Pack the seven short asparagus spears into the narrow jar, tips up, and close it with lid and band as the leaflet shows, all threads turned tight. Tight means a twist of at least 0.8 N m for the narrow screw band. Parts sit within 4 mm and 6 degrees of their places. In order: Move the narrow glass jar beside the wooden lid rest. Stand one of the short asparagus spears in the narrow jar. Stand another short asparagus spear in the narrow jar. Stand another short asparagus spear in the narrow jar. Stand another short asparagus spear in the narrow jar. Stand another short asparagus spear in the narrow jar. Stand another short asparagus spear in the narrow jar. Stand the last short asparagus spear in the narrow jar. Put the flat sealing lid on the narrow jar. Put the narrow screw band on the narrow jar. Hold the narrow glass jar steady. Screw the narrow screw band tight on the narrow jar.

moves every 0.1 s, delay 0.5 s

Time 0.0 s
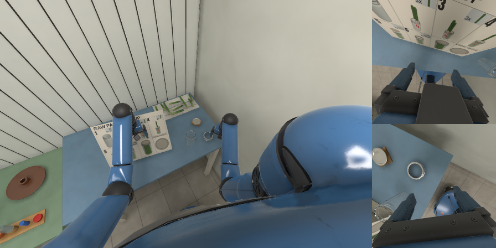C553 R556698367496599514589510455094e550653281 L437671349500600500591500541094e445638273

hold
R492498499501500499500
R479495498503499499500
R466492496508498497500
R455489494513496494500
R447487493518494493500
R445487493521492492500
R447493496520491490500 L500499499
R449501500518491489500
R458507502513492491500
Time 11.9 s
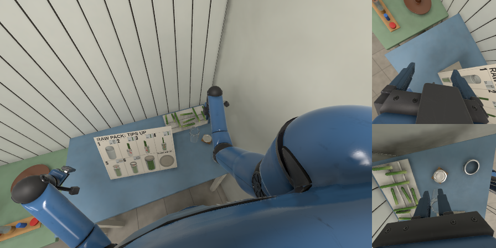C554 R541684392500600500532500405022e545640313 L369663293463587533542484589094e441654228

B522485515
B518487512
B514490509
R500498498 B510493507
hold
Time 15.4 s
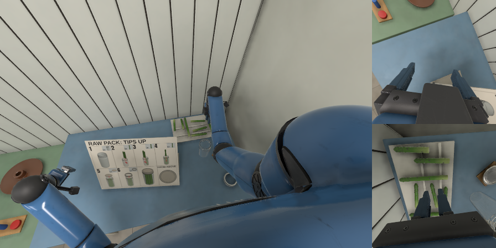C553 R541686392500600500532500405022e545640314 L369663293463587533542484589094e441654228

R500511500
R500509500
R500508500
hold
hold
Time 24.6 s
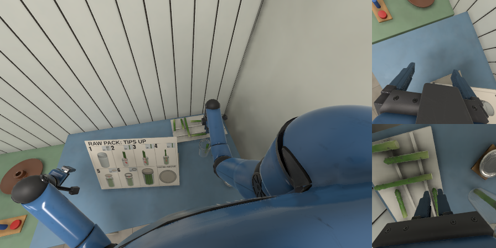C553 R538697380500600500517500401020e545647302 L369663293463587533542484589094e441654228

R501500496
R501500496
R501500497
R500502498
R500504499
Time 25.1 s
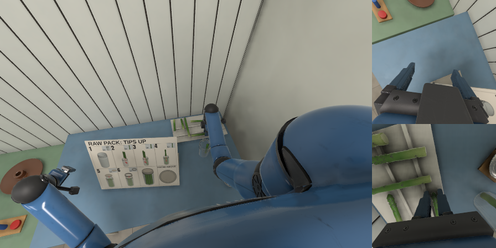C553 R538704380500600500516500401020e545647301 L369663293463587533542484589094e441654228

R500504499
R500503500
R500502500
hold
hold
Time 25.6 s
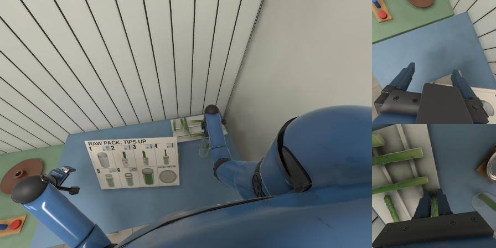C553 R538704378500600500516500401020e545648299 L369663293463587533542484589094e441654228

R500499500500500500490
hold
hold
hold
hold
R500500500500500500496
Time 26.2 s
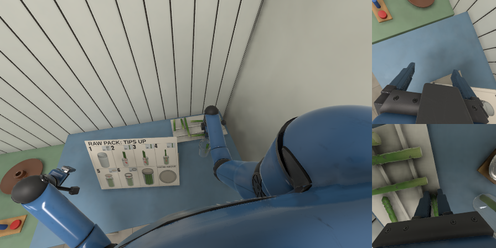C553 R538705378500600500516500401020e545648299 L369663293463587533542484589094e441654228

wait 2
R500487500
R500473499
R498466497502498498500
R495464495504496496500
R491462489509491491500
R486460482514486486500
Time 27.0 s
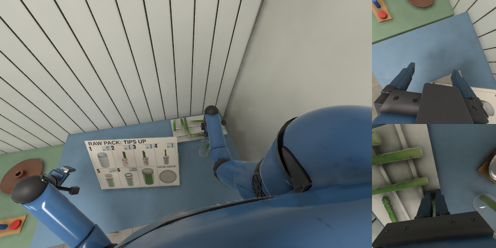C553 R538705378500600500516500401013e545648299 L369663293463587533542484589094e441654228

R485457476517485482500
R487454473520485481500
R489452470521485481500
R491452469520485481500
R491453468519484480500
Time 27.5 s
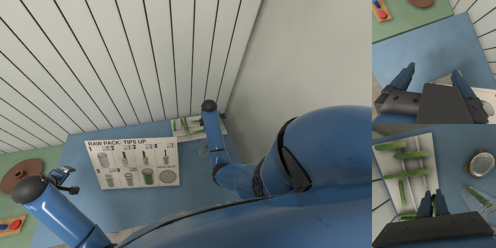C554 R535685375510599512527509404013e543649294 L369663293463587533542484589094e441654228

R490455467519483479500
R486463470516483479500
R480473473513482479500
R473488477509482479500
R469500481506483480500
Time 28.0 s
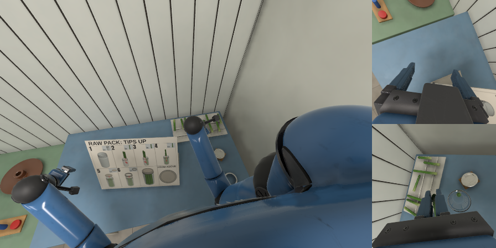C553 R529659359533579553559526424013e544654272 L369663293463587533542484589094e441654228

R472508486503486484500
R479511490500490489500
R488507495500494494500
R496502498
hold
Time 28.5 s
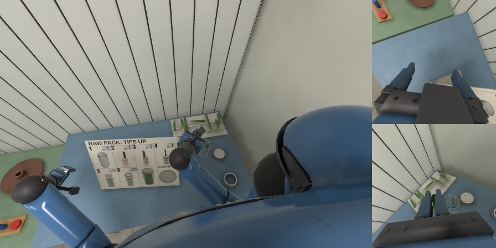C553 R518644343535548581588513454013e556654260 L369663293463587533542484589094e441654228

hold
R511499507505500498500
R524497514512500495500
R533496517517500494500
R536495518519500494500
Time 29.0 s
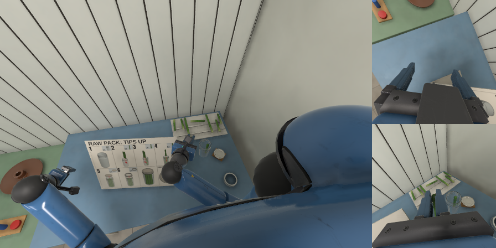C553 R510647339530542586594500466013e560654260 L369663293463587533542484589094e441654228

R533495516518500494500
R528497513516500494500
R519506509511500495500
R510515505506500497500
R504522502
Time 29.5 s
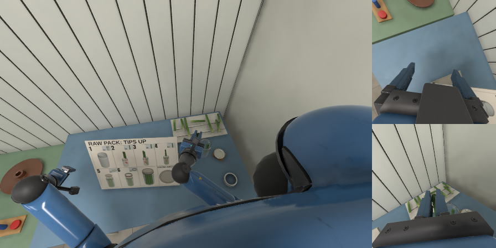C553 R521646346533523592594500466013e568652254 L369663293463587533542484589094e441654228

R501527501
R500528500
R500528500
R500528500
R500526500
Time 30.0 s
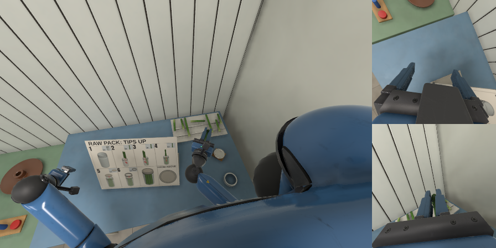C553 R532650351534500594594500466013e573649244 L369663293463587533542484589094e441654228

R500522500
R500517500500500500510
R501509499
hold
R500500500
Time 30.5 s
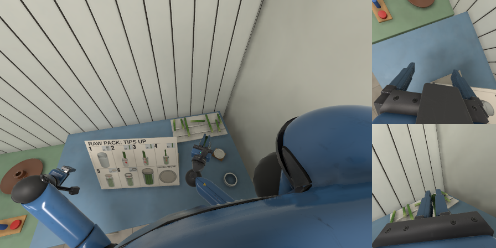C553 R532665351534500594594500466013e571649244 L369663293463587533542484589094e441654228

hold
hold
hold
hold
hold
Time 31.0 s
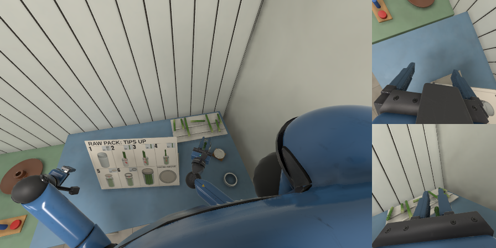C553 R532671351534500594594500466023e570650245 L369663293463587533542484589094e441654228

hold
hold
hold
hold
hold
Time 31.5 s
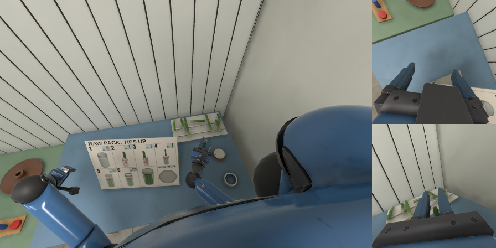C553 R532671351534500594594500466023e570650245 L369663293463587533542484589094e441654228

R496493489
R493486479500500501503
R497484482499503504500
R503485491497507508500
R511489503495513515500
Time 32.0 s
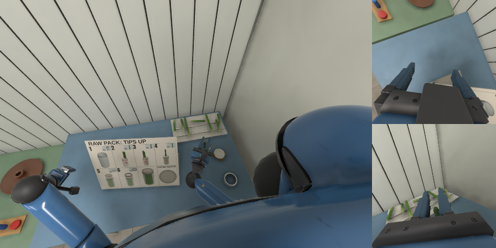C553 R532671351534500594594500466023e570650245 L369663293463587533542484589094e441654228

R518494514493517521500
R519498522492520525500
R518501527491521529500
R514506534490519531500
R509512541490517531500
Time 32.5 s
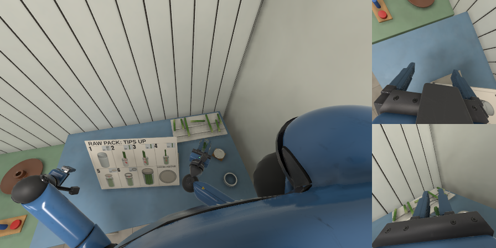C553 R532665345540507591591507459026e575649248 L369663293463587533542484589094e441654228

R503518549489515529500
R498522554488511526500
R496525555487508523500
R495528554486507521500
R495530551484506519500
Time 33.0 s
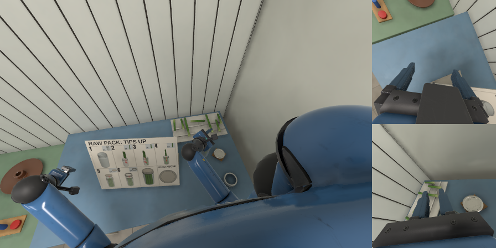C553 R542667362555552565552539424026e552654259 L369663293463587533542484589094e441654228

R495531547482504518500
R495527538481504518500
R494522528482504518500
R494518521483504517500
R495512514486504515500
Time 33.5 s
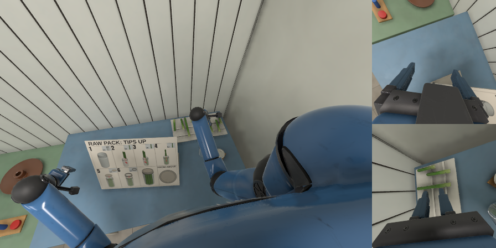C553 R540682392534586538521532408026e540649294 L369663293463587533542484589094e441654228

R496505508489504512500
hold
R500499500499500502500
hold
hold
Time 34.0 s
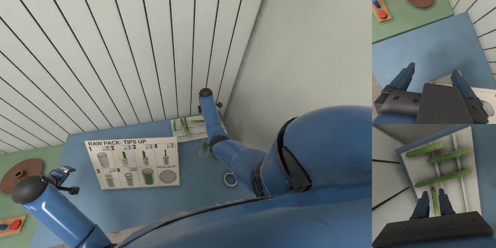C553 R537693406508599507509506401026e541635320 L369663293463587533542484589094e441654228

hold
R498510500
R497519500
R498519500
R499516500
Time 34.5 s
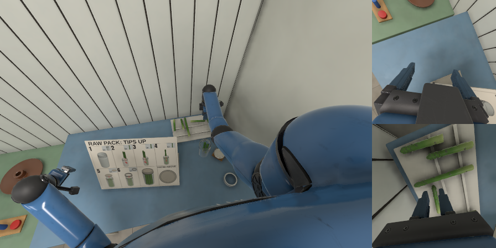C553 R536694408500600500506500400026e543628329 L369663293463587533542484589094e441654228

R500515500
R500512500
R500506500
hold
hold
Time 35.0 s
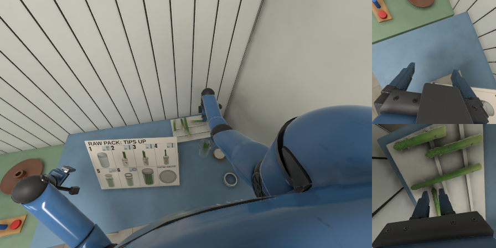C553 R535701408500600500506500400026e542627330 L369663293463587533542484589094e441654228

R501500499500500500484
hold
hold
R500499500
hold
hold
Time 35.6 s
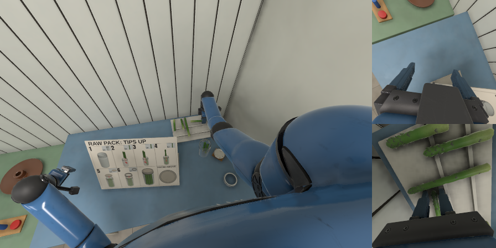C553 R535705408500600500506500400026e542626331 L369663293463587533542484589094e441654228

hold
R500500500500500500496
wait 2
R500487500
R500474499
R498469496500499499500
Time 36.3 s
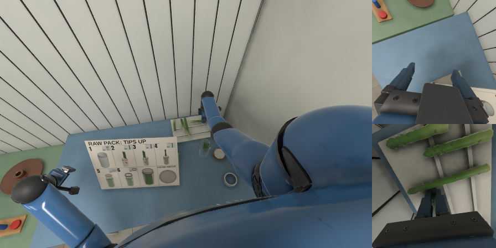C553 R535705408500600500506500400013e542626331 L369663293463587533542484589094e441654228

R496471492500496497500
R493475483501492493500
R489477474502489489500
R485472470505487486500
R482464469509486485500
R481459468513486485500
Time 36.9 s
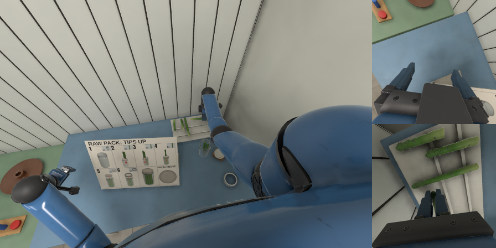C553 R535696407501600500507500400013e542629328 L369663293463587533542484589094e441654228

R481457468515487486500
R482456468516488488500
R484457467516489489500
R486458464517489490500
R487459462517488490500
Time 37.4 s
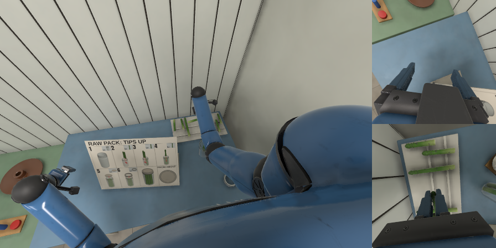C553 R529680394520597512528506404013e536641311 L369663293463587533542484589094e441654228

R489462458516487489500
R491466455516486487500
R491476455514484485500
R491488458511483482500
R491503463507483479500
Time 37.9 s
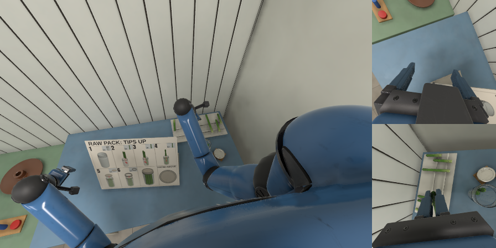C553 R519656375534582547552526419013e534650289 L369663293463587533542484589094e441654228

R490515467504483477500
R492520476502486479500
R495519484501489484500
R497512492500494491500
R499504497
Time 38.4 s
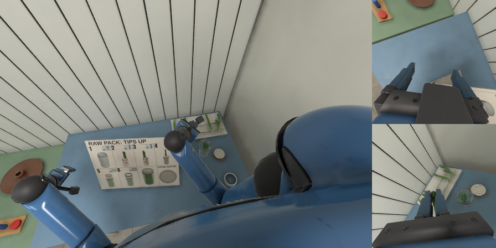C553 R513641352533556576579527445013e545655267 L369663293463587533542484589094e441654228

hold
R500500500
R501500501
R511498507507500497500
R523496514515500495500
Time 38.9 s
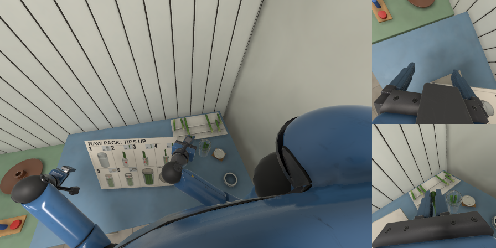C553 R510649340531542586594500466013e560654260 L369663293463587533542484589094e441654228

R531495518520500493500
R534495519522500492500
R528498515518499493500
R519504510513499495500
R510514505508500497500
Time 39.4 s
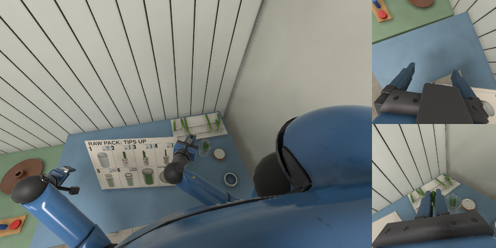C553 R514648342532535588594500466013e562653259 L369663293463587533542484589094e442654228

R503524502
R501528501
R501529500
R500529500
R500528500
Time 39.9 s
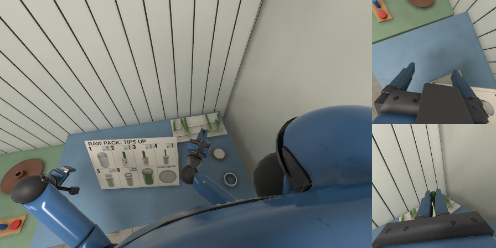C553 R527649350534502594594500466013e572650248 L369663293463587533542484589094e441654228

R500523500
R500518500500500500510
R500511500
hold
hold
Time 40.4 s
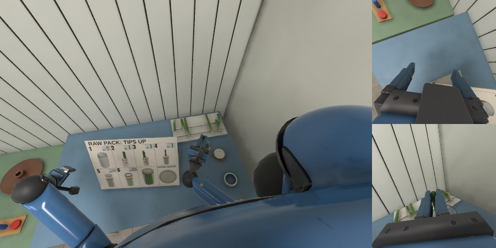C553 R528665350534500594594500466013e571650247 L369663293463587533542484589094e441654228

hold
hold
hold
hold
hold
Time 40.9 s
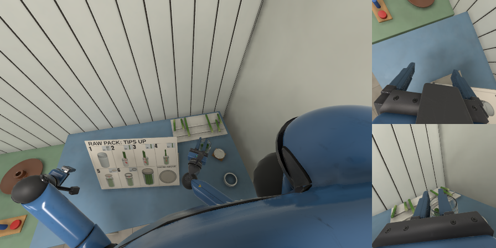C553 R528672350534500594594500466023e570650248 L369663293463587533542484589094e441654228

hold
hold
hold
hold
hold
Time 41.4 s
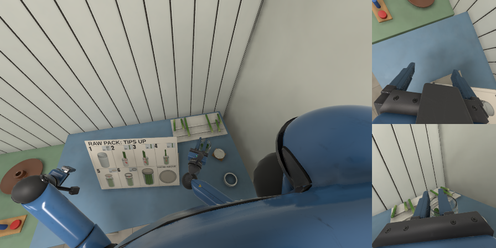C553 R528671350534500594594500466023e570650248 L369663293463587533542484589094e441654228

hold
hold
hold
hold
R496493489
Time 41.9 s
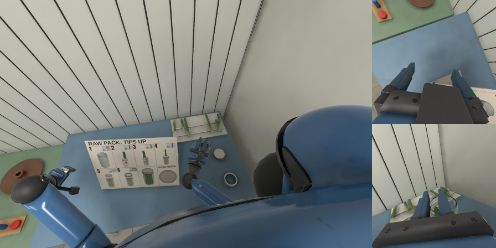C553 R528671350534500594594500466023e570650248 L369663293463587533542484589094e441654228

R493486479500500501503
R495485481500502504500
R499486488499505509500
R505488498498509516500
R510491508498512523500
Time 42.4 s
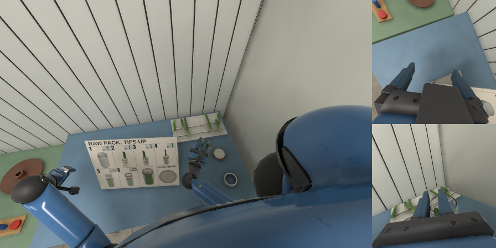C553 R528671350534500594594500466023e570650248 L369663293463587533542484589094e441654228

R512494513499515528500
R512495514500516531500
R509496514500516533500
R506498514501516533500
R502499514502516533500
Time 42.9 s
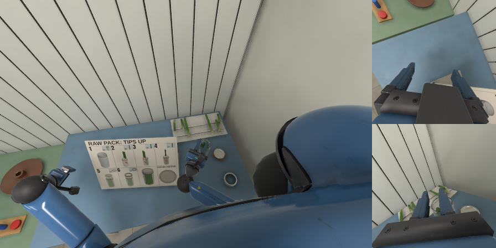C553 R528663344544512589587521455026e571651251 L369663293463587533542484589094e441654228

R499501515502516533500
R494504517501516533500
R489506518501515533500
R484508520500516533500
R480512521498516533500
